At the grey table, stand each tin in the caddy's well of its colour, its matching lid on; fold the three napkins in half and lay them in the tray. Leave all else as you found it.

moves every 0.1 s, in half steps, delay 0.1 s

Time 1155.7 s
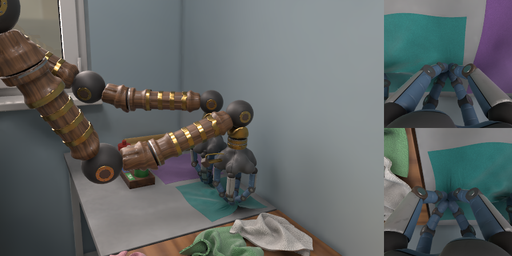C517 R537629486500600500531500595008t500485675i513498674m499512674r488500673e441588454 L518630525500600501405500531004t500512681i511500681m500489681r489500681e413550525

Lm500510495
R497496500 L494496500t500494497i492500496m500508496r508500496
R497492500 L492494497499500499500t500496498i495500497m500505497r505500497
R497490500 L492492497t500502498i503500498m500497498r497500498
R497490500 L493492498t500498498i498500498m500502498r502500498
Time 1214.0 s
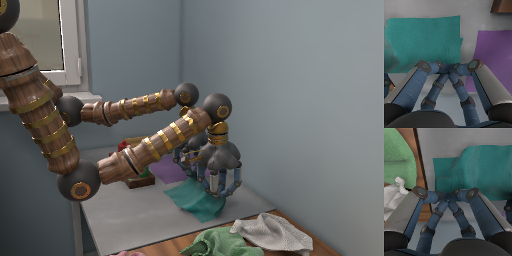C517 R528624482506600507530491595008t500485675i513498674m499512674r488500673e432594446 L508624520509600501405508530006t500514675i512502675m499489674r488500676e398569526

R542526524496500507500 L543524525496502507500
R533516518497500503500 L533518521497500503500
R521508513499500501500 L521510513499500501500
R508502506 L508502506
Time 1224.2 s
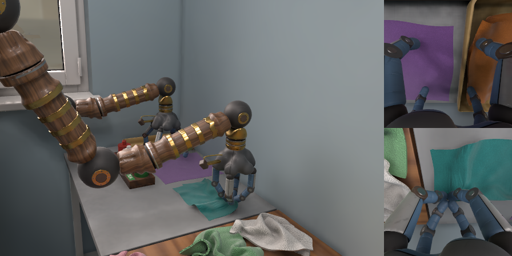C517 R536629486502600505530495595008t500485675i513498674m499512674r488500673e440589451 L474629589500600501405500530162t500591679i591500679m500409679r409500679e377577553

L499464499
L499462496500500497500t500499500i499500500m500501500r501500500
L500470492
L502480484501500499500t500496500m500502500r502500500
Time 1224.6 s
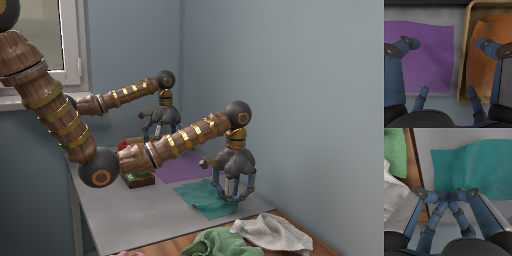C517 R536629486502600505530495595008t500485675i513498674m499512674r488500673e440589451 L475621588502600501405502530161t500590679i590500679m500410679r410500679e378576553

L505480476503500497500t500499500i501500500m500500499r501500500
L509474469502500496500t500496500i495500500m500505500r505500500
L511472465502500496500t500500499i499500500m500501500r501500500
L511476462502500496500t500497500i495500500m500505500r504500500
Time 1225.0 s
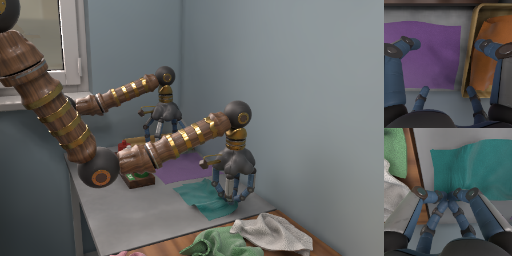C517 R536629486502600505530495595008t500485675i513498674m499512674r488500673e440589451 L477616581505600503405504530154t500587679i588500679m500413679r413500679e378577550

L511486459t500498500m500505500r504500500
L511494456500500497500t500497500i494500499
L511498456t500497500m500505500r505500500
L513498458501500499500t500495500i496500500m500505500r505500500
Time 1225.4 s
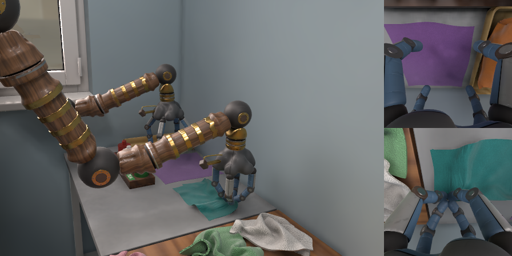C517 R536629486502600505530495595008t500485675i513498674m499512674r488500673e440589451 L480615572506600503405505530146t500584679i582500679m500418679r417500679e379578547

L513498458501498499500t500497500i494500500m500505500r505500500
L511498456t500496500m500505500r505500500
L511498454i495500500m500505500r505500500
L513498455500500497500t500495500i495500500m500505500r505500500
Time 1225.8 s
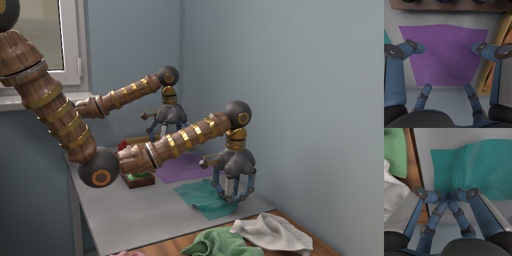C517 R536629486502600505530495595008t500485675i513498674m499512674r488500673e440589451 L484615562507600504404505529136t500579679i577500679m500424679r423500679e381578543

L513498455t500497500i495500500m500504500r505500500
L513498455t500495500i495500500m500505500r505500500
L513498452501498499500t500495500i496500500r505500500
L511498454t500495500i495500500m500505500r505500500
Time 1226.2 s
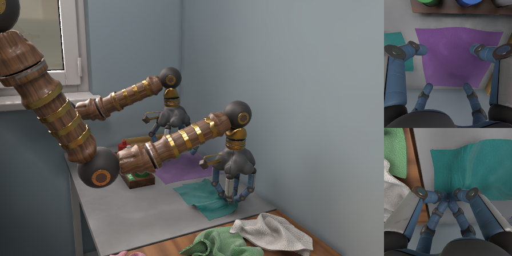C517 R536629486502600505530495595008t500485675i513498674m499512674r488500673e440589451 L487615552508600505404506528125t500573679i571500679m500429679r429500679e383578539

L513498455t500495500r504500500
L513498455499498499500t500495500i495500500m500505500r505500500
L511498454t500495500
L511498456500500497500t500498500i497500500m500503500r503500500
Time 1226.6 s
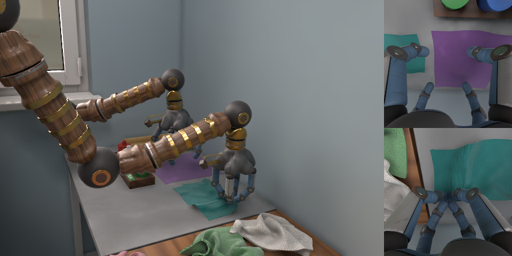C517 R536629486502600505530495595008t500485675i513498674m499512674r488500673e440589451 L491614541508600505404507527114t500567679i566500679m500434679r434500679e386577535

L511500456500500497500t500495499i491500499m500509499r509500499
L508502456500498500500t500496500i496500500m500505500r505500500
L508504456t500495500i495500500m500505500r505500500
L508508456499498501500t500494501i496500501m500504501r504500501
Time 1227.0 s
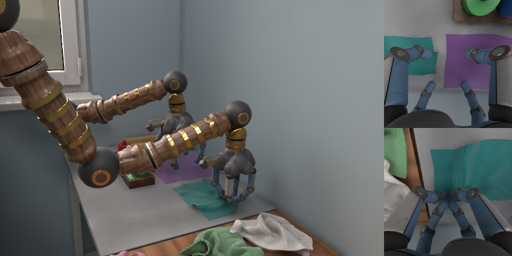C517 R536629486502600505530495595008t500485675i513498674m499512674r488500673e440589451 L494615532509599506404507526102t500562678i561500678m500440679r440500679e388577531

L510510455m500505500r505500500
L508512456499498499500t500494500i494500500m500505500r505500500
L508514456499498499500t500495500i495500500m500505500r506500500
L506516456500498500500t500492500i495500500m500505500r505500500
